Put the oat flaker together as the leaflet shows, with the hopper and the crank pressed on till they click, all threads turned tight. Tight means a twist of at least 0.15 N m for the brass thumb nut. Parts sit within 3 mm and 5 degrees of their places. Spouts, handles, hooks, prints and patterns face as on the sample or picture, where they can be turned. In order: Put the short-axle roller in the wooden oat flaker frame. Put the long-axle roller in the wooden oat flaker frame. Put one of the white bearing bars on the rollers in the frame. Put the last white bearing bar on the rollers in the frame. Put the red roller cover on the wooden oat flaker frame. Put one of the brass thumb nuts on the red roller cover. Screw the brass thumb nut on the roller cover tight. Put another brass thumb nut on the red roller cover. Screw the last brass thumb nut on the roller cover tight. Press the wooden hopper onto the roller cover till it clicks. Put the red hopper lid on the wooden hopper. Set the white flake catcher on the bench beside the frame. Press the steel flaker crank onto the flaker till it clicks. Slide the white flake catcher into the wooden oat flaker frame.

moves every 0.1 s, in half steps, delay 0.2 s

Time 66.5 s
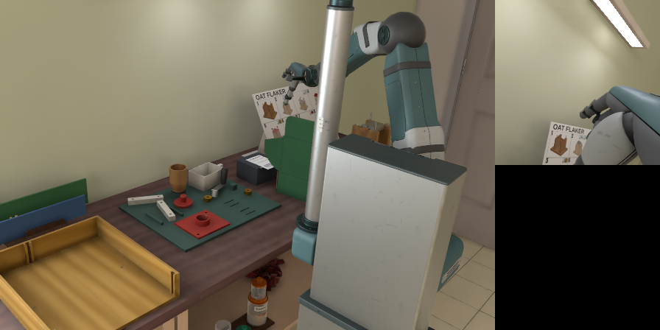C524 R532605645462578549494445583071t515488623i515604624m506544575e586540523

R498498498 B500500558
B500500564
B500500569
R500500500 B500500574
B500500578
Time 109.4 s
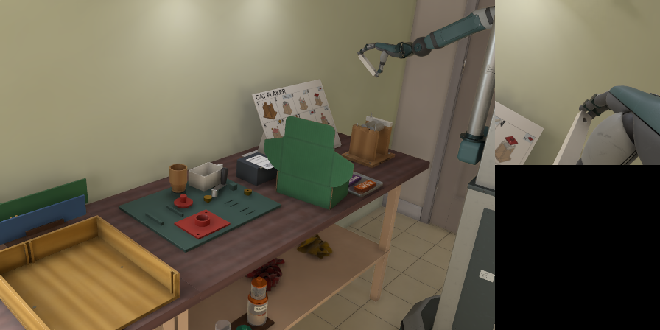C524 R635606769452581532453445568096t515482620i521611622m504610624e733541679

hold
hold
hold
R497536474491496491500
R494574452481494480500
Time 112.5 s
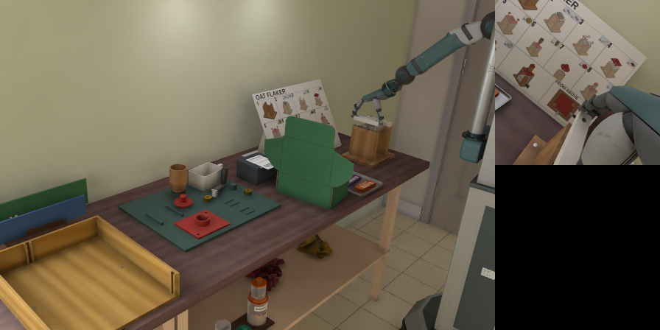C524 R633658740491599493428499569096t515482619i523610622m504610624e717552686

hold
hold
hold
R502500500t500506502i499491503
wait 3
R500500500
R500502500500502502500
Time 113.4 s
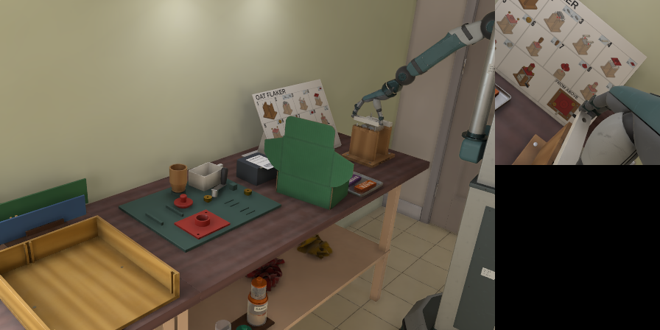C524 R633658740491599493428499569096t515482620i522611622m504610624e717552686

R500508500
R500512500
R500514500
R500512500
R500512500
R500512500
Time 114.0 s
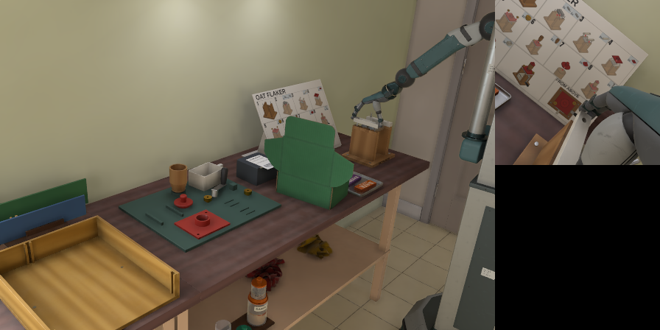C524 R633660740491599493429498570096t515482620i522611622m504610624e716553686

R500514500
R502512498
R502506498
R500502500
hold
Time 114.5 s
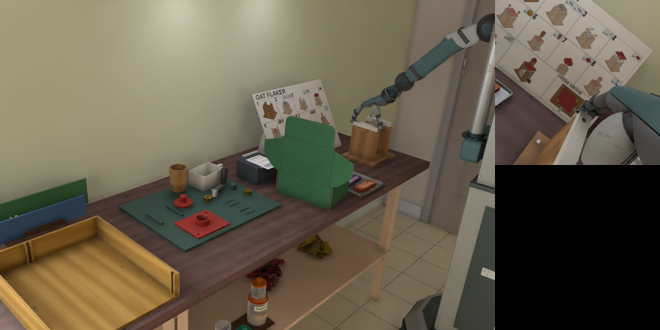C524 R633664740490599493428498570096t515482620i522611622m504610624e715554687

hold
Rt500503501i500495502m500498501
Rt499500500i500499500m500500501
Rt500498499i500502499m500502499
Rt500496498i500504498m500504497
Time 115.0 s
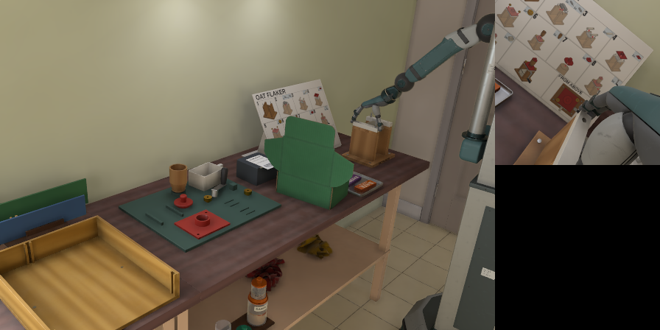C524 R633664740491599493428498570096t515482620i522611622m504611624e715554687

Rt505492495i500509494m500509493
Rt502492495i499507494m500507494
Rt497498497i499504496
Rt497501500i499500499m500501499
R502478500500502502500
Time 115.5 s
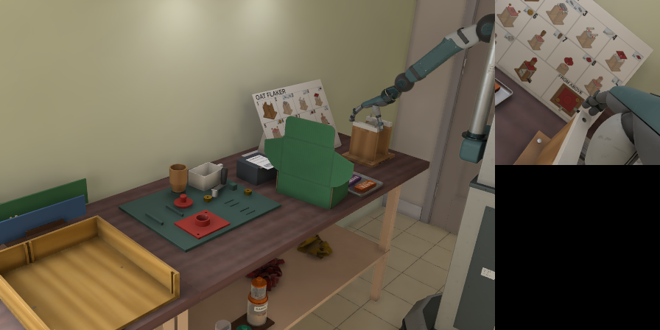C524 R633664740490599493428498570096t518473615i522619616m504619618e715554687

R502440500
R504410500505502507500
R506396499510504519500
R506394497513506527500t500508505i500489507m500488507
R506394497514506531500t500512507
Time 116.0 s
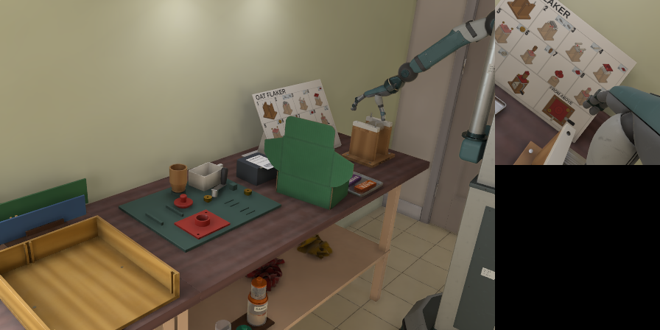C524 R633647740483598497430490571096t515475616i521619616m504619617e723547682

R506394497514506533500i500488507m500488506
R506394497514506533500t500510504i500488504m500488503
R504406498514504531500t500514503i500488503m500489502
R502426498511504525500t500512502m500487501
R502448500508502517500t500507501i500487501m500488500
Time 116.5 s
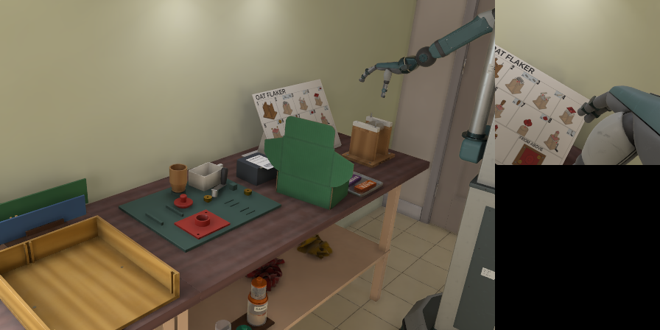C524 R634621740457590510441463572096t515488623i521603625m504603625e735539673

R502468500505502509500t500506500i500488500m500489500
R500484498503500506500t500510500m500495500
R500494498i500498500m500496500
Rt500501500i500499500
Rt500503500i500495500m500496499
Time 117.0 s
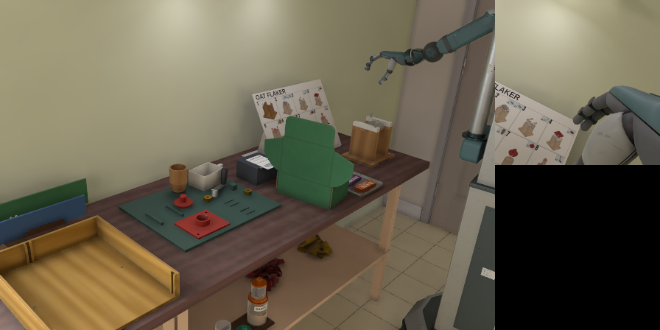C524 R634610740447583516447452570066t515506625i521586626m504587626e741536669

Rt500499500i500501500m500500499
Rt500505500i500499500m500499500
Rt500499500m500501501 B496500500
Rt500503500i500496500m500499500 B491500499
R498500498t500500499i500501500m500501500 B487500498
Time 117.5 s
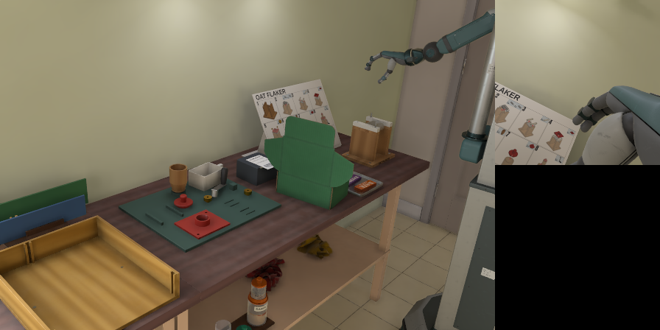C524 R634610740447583516447452570062t515508625i521585626m504585625e740536668

B483500498
B478500497
B473500497
B469500496
B465500496
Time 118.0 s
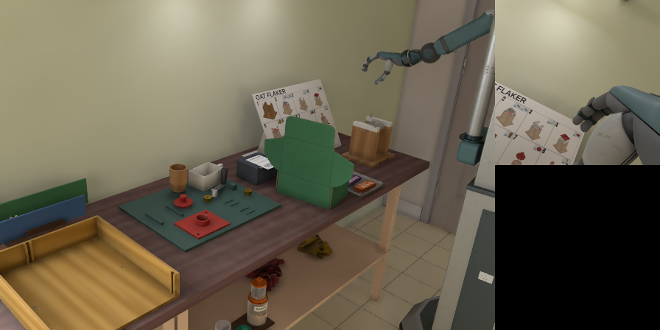C524 R629610734447583516447452570062t515508624i521586626m504586625e736536663

B462500495
B458500495
B454500494
B450500494
B447500493
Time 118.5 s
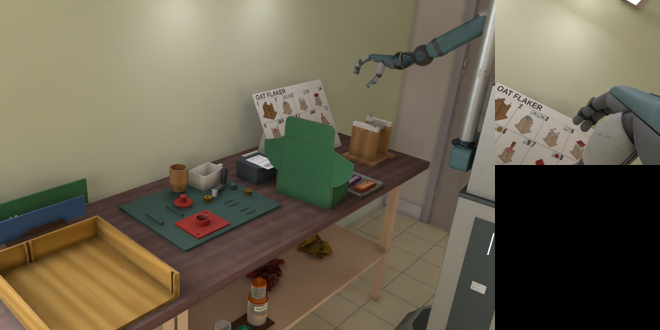C524 R617610719447583517448452571063t515508624i521586626m504586625e724536648

B444501493
B441501492
B438500494
B436500495
B434501492
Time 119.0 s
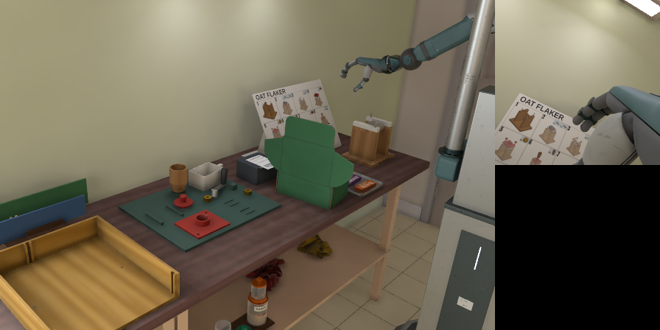C524 R600610700448583519450452573063t515508624i521586626m504586625e705536626

B432501491
B430501493
B428501493
B426501492
B426500493
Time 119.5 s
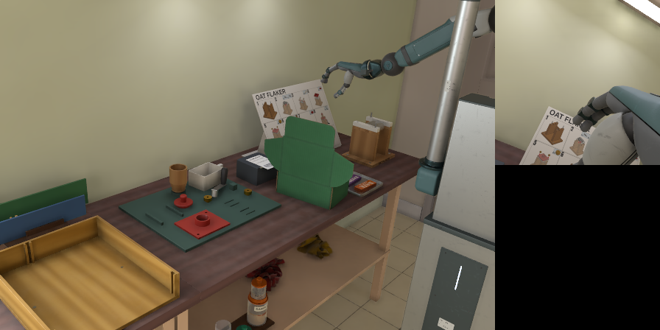C524 R575610673448583520453452574063t515508624i521586626m504586625e676536593

B426500493
B425501491
B425501490
B425501492
B426501492
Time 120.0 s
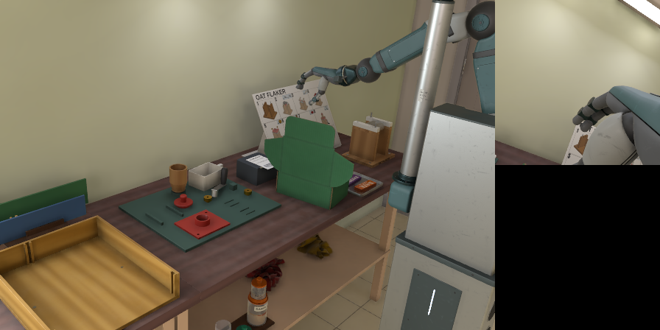C524 R553610650449583522455452575063t515508624i521586626m504586625e654536570

B426501492
B427501493
B428500493
B430500493
B432501491
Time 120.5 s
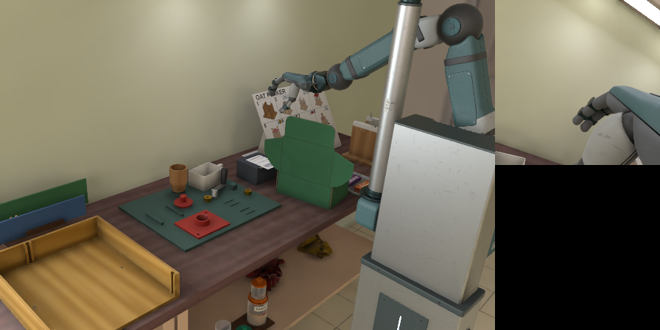C524 R527610625450583524457452577063t515508624i521586626m504586625e625536542

B434501491
B436500494
B438500494
B441501492
B444501493
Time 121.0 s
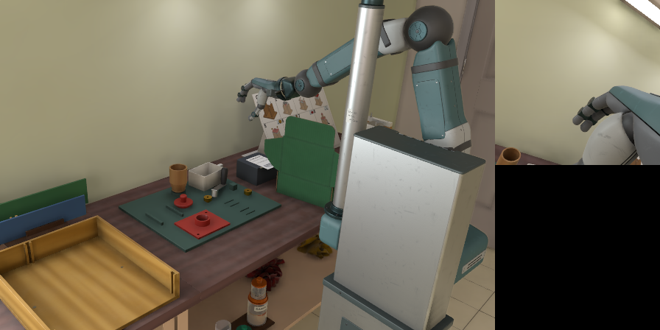C524 R501610601451583525459452578063t515508624i521586626m504586625e594536513

B447500496
B450500496
B454500494
B458500494
B462500495
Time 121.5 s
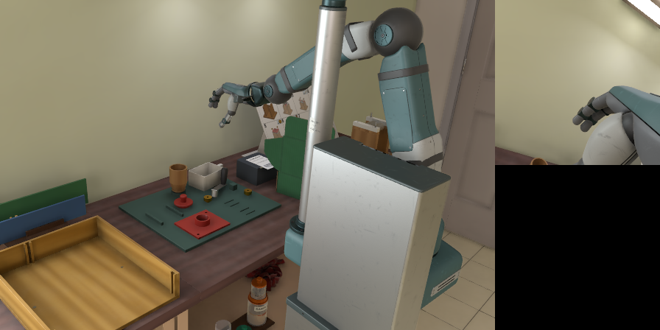C524 R483610586451583526461452579063t515508624i521586626m504586625e577536497

B465500496
B469500496
B474500497
B479500497
B483500498
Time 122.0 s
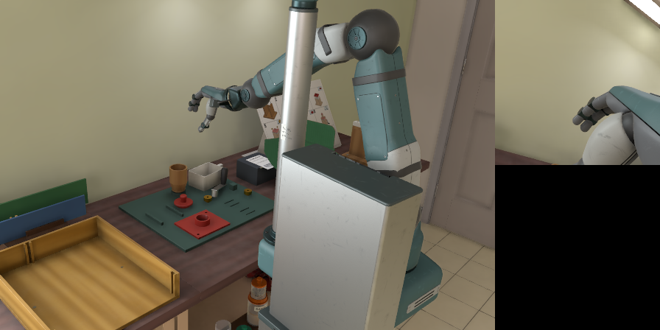C524 R470610574452583527462452580063t515508624i521586626m504586625e559536483

B487500498
B491500499
hold
hold
hold
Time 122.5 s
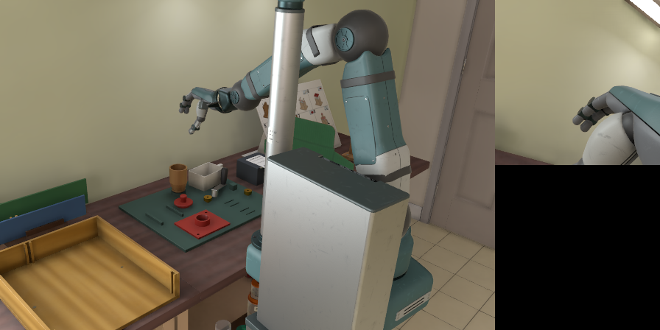C524 R465610571452583527463452580063t515508624i521586626m504586625e555536479

hold
hold
R505542509492504497500
R510584519483508496500
R511602525481508494500
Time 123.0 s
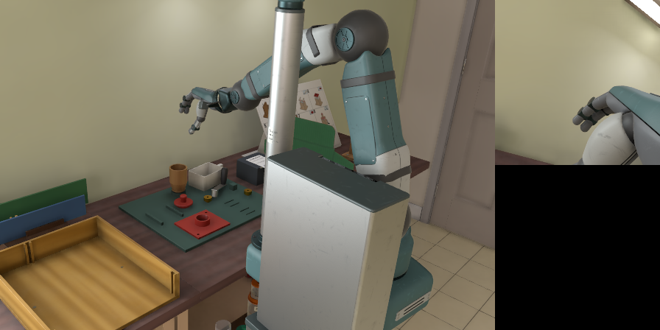C524 R466611571452583527463453580063t515508624i521586626m504586625e555536479

R513602523481508494500
R515600522481510494500
R515600522481510496500
R513600523481510494500
R513600523483510494500
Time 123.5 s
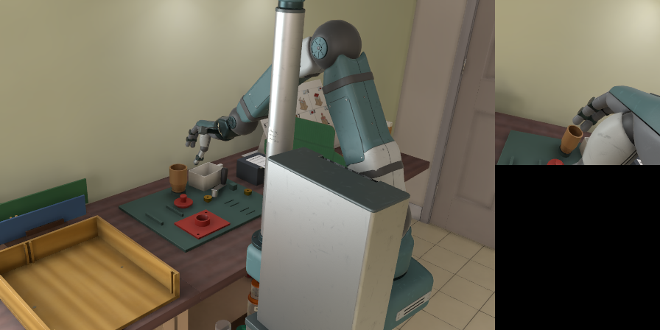C524 R469639577458590515468470590063t515508624i521586626m504586625e546543491

R515598524483510494500
R515600524483510494500
R515600522481510496500
R515596522483510496500
R513580521485510496500
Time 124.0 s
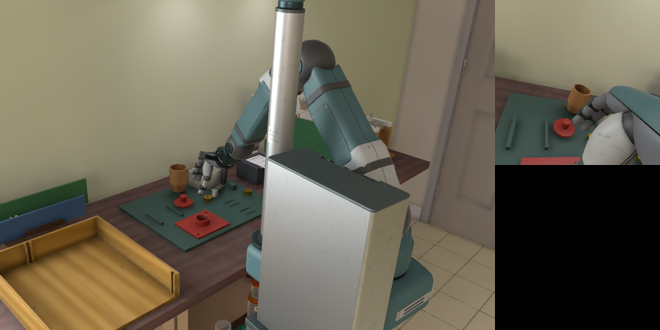C524 R473667583464593502476488596063t515508624i521586626m504586625e537555506

R510562515490508497500
R507540509494504499500
R505522505496502499500
R504508501
R502502500
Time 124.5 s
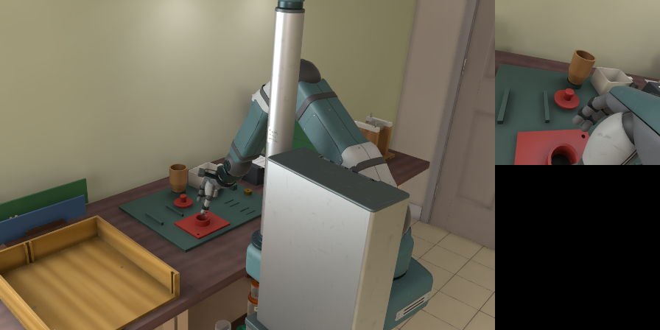C524 R475684586466594495482499598063t515508624i521586626m504586625e532567516

hold
hold
R502520500
R502540500
R500544502
R500536500
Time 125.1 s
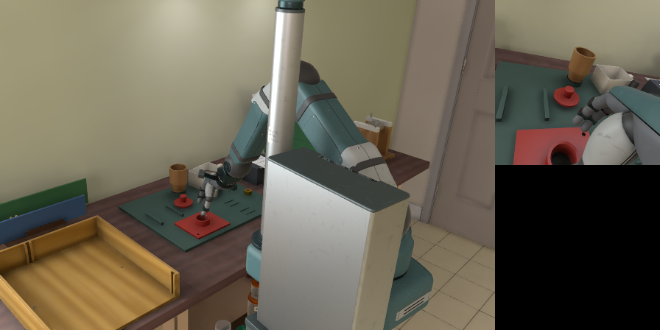C524 R475686586466594494483500598063t515508624i521586626m504586625e532569517

R502524500
R500514500
hold
hold
hold
